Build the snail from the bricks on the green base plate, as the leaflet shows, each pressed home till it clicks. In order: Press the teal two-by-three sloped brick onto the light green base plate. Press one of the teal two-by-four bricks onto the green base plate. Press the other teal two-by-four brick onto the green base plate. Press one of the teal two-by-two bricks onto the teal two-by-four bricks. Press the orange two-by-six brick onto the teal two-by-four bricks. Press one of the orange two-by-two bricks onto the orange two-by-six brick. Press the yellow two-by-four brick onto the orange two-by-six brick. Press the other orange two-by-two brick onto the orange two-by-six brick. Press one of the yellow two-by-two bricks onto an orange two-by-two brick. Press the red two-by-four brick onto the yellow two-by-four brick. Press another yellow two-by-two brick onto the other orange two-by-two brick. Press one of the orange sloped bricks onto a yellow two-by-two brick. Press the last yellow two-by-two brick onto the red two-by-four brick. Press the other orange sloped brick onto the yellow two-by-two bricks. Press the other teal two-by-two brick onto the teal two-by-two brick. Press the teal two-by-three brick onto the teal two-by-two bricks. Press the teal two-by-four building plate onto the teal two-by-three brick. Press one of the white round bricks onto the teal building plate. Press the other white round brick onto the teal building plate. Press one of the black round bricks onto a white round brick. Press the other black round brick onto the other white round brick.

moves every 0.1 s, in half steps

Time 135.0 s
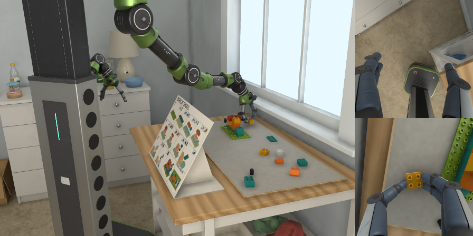C518 R594647695512595471415495447025t500480644i512522646m488522646e509573646 L403621739500598521596506473126t500575645i512426647m488426647e361602657

R497432497e498446499 L498434499e503444508
R498434499e501444503 L498436499e502444505
R498440499e501442503 L498442499e502446505
R498444499e503444503 L498446499e501446503
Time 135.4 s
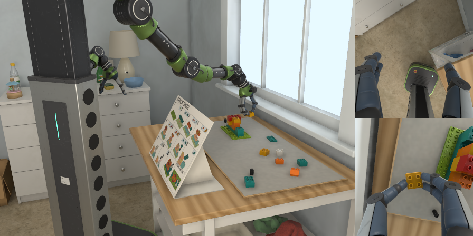C518 R594636695512595471415495447025t500480644i512522646m488522646e509564646 L403611739500598521596506473126t500575645i512426647m488426647e361593657

R498444499e501444503 L498446499e501446503
R496444498e501444503 L498446499e501446503
R496444498e503442503 L496446498e501446503
R496444498e501442503 L496446498e501446503
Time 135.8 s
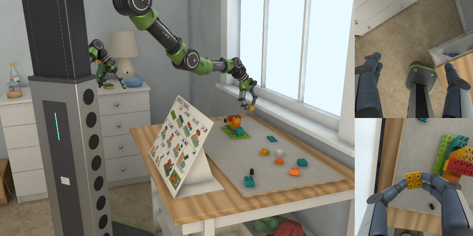C518 R594628695512595471415495447025t500480644i512522646m488522646e509556646 L403603739500598521596506473126t500575645i512426647m488426647e361584657

R498446499e503442503 L496448498e501446503
R498444499e503444503 L498446499e501448503
R499446497e503444503 L499448497e501448503
R499448497e503444503 L499450497e501448503
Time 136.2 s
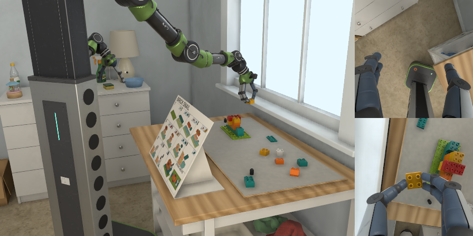C518 R594618695512595471415495447025t500480644i512522646m488522646e509547646 L403593739500598521596506473126t500575645i512426647m488426647e361575657

R497456497e505442504 L499458497e499448497
R496468498e506448505 L498470499e499456497
hold
hold
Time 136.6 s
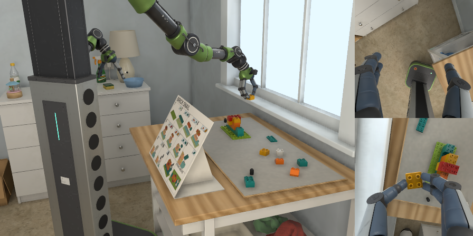C518 R594614695512595471415495447025t500480644i512522646m488522646e509539646 L403588739500598521596506473126t500575645i512426647m488426647e361568656

R498496499
hold
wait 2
R481504489500506500500
R461512480500516500500
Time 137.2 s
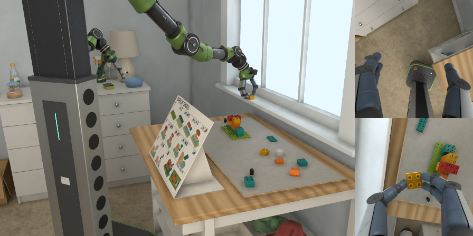C518 R594614695512595471415495448025t500480644i512522646m488522646e509539646 L403588739500598521596506473126t500575645i512426647m488426647e361568656

R425528466500530500500
R398542453500540500500
R385554448500546500500
R392556448498544499500
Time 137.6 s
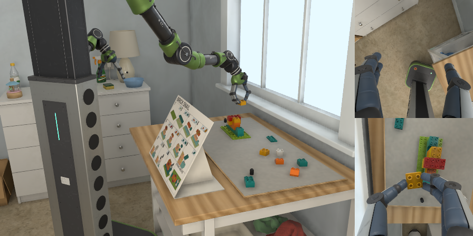C518 R579621688506595470406495465025t500480644i512522646m488522646e498549640 L403588739500598521596506473126t500575645i512426647m488426647e361568656

R416548462498534499500
R444538474498522499500
R471528487500512500500t500522491
R488520492
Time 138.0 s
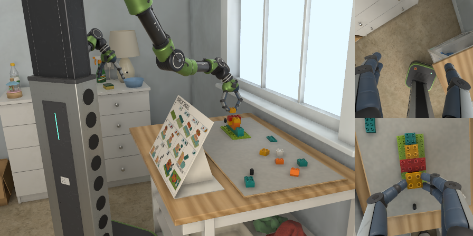C518 R568628683502595469402495481025t500480644i512522646m488522646e492554636 L403588739500598521596506473126t500575645i512426647m488426647e361568657

R495512496
hold
hold
R498498499
hold
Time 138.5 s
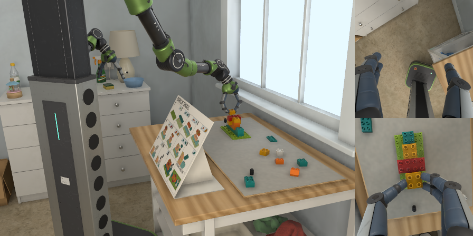C518 R568630683501595469402495482025t500480644i512522646m488522646e492554636 L403588739500598521596506473126t500575645i512426647m488426647e361568657

hold
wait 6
R500500500499502502500
R504504502499504502500
R504510502501504503500
